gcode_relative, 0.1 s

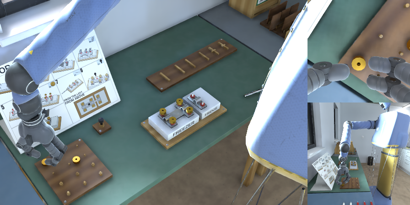R 764 255 45, -1 1 -100, -97 -25 0, 25, tips 0 -25 159, 15 23 160, -15 23 160. Base. Camera 48 766 1111, 36 -61 -71, -86 -52 1

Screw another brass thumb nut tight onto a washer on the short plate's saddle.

G91 G1 X0.1 Y-0.5 Z-1.1 A-0.2 B-0.1 C-1.0 S25.3
